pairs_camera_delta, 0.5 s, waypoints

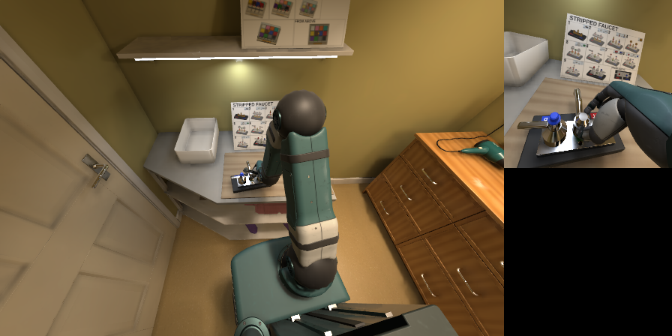R 1 29 891, -45 43 78, 32 -74 59, 17, tips 12 24 124, 15 68 125, 7 44 65. Base. Head -12 52. Camera 821, 0 -62 -78

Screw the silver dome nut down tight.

position x=-3 y=+0 z=+0 rotation rx=-1.1 ry=+1.5 rz=-37.2 grip=+1 thumb thumb_x=+1 thumb_y=+0 thumb_z=+0 index index_x=+0 index_y=-1 index_z=+0 middle middle_x=+0 middle_y=-1 middle_z=+2 | base forward=+0 left=+0 turn_left=+0.0
